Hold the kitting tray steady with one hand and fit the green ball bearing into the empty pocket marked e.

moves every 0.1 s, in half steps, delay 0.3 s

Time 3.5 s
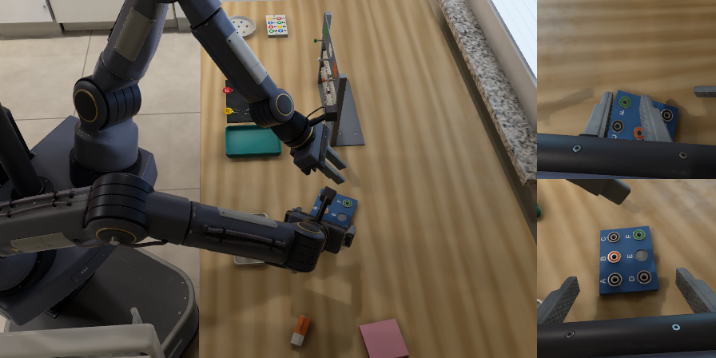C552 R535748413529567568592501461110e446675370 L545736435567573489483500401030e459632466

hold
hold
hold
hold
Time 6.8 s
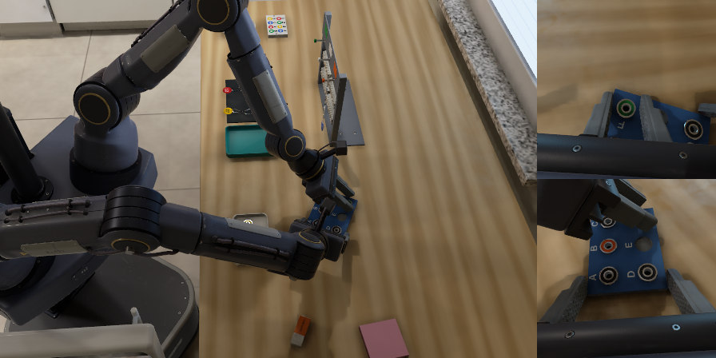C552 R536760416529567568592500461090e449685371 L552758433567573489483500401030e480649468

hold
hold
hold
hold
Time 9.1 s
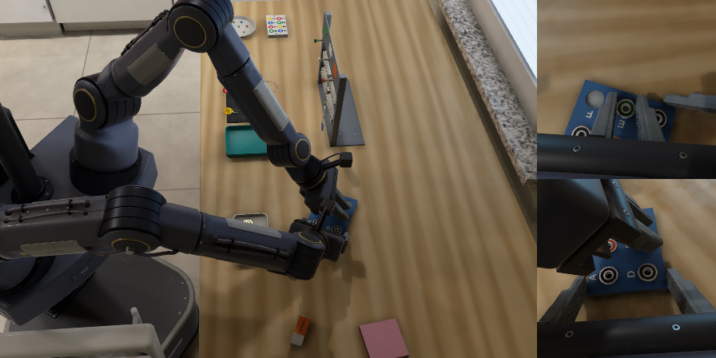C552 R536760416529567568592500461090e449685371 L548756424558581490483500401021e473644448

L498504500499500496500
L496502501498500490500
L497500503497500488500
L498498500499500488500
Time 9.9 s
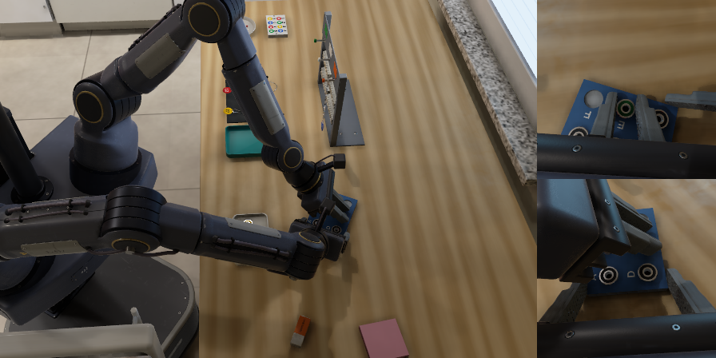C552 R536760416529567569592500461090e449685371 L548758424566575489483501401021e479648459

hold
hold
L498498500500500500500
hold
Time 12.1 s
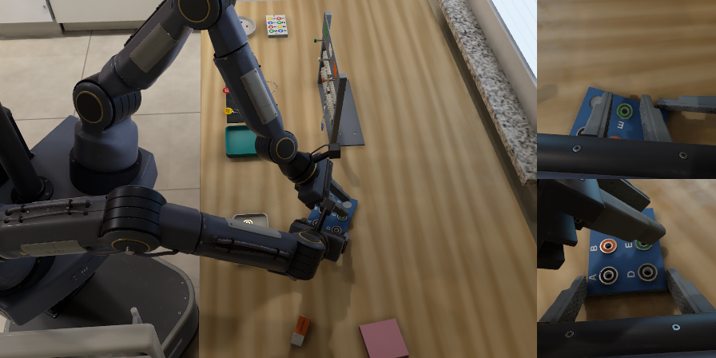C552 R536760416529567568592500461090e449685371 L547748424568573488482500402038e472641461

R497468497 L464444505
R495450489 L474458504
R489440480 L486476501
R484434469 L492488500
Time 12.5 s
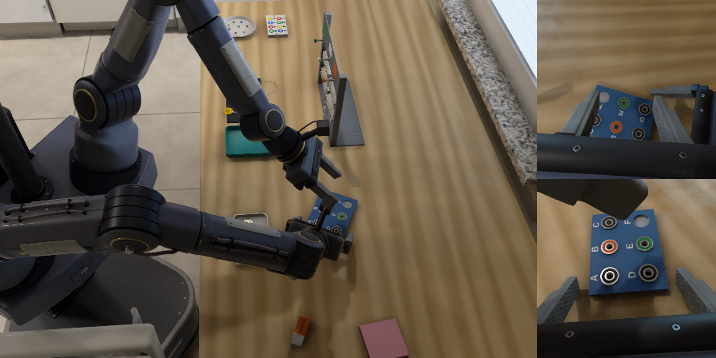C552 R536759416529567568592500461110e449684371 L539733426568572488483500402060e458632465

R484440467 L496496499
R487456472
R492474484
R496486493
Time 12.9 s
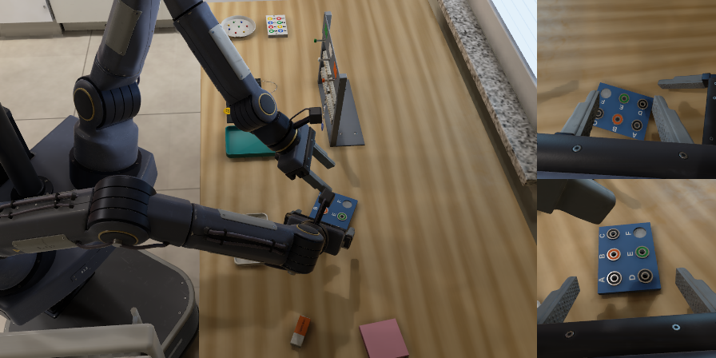C552 R534746411529567568592500461110e445673368 L536727426568572488483500401060e453629468

hold
hold
hold
hold
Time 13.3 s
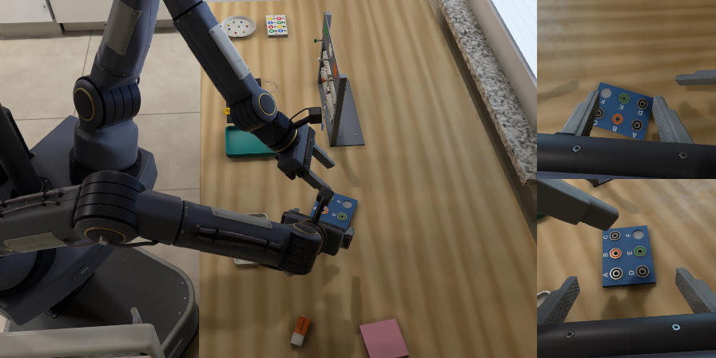C552 R533741408529567568592500461110e444670367 L536727426568572488483500401060e453629468

hold
hold
hold
hold
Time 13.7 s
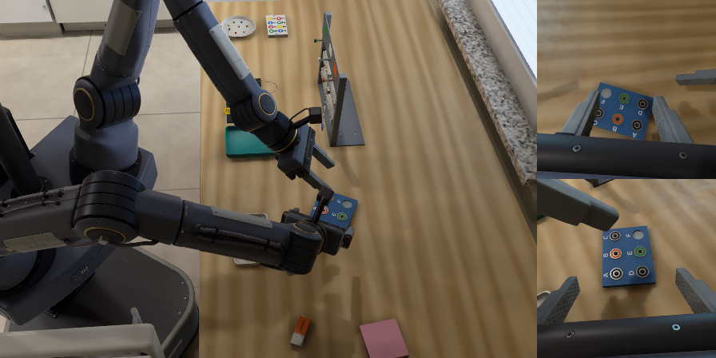C552 R533741408529567568592500461110e444670367 L536727426568572488483500401060e453629468

hold
hold
hold
hold
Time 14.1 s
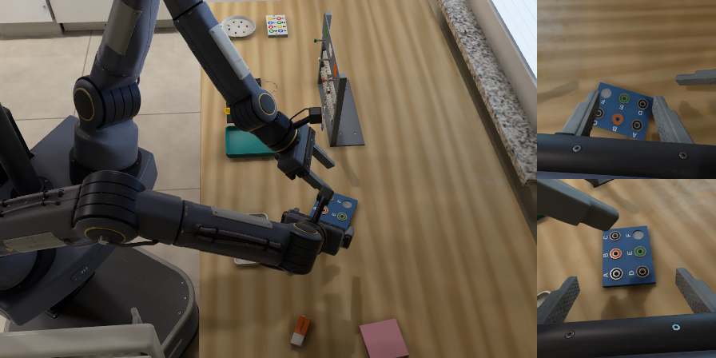C552 R533741408529567568592500461110e444670367 L536727426568572488483500401060e453629468

done
